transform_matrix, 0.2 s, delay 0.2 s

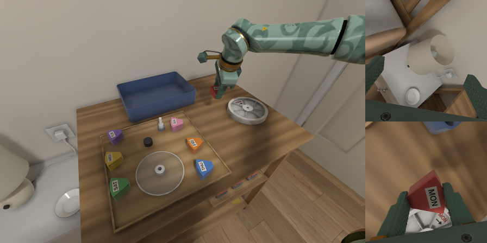R 622 -375 908, 32 -7 -94, 87 -36 32, 45. L 399 459 1167, 70 29 -66, 65 -63 42, 110. Base. Head -25 43. Camera 211 -35 1225, 66 -31 -68, -42 -91 0
right matrix: 0.363 0.875 0.321 0.622 0.930 -0.360 -0.069 -0.375 0.055 0.324 -0.945 0.908; gripper: 0.045
left matrix: 0.295 0.652 0.698 0.399 0.721 -0.632 0.285 0.459 0.627 0.419 -0.657 1.167; gripper: 0.110
base: 0.000 0.000 0.000
head: -0.437 0.749

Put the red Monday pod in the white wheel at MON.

right matrix: 0.068 0.996 0.064 0.615 0.998 -0.068 -0.010 -0.479 -0.006 0.064 -0.998 0.897; gripper: 0.043
left matrix: 0.296 0.653 0.697 0.399 0.721 -0.631 0.286 0.460 0.626 0.418 -0.658 1.166
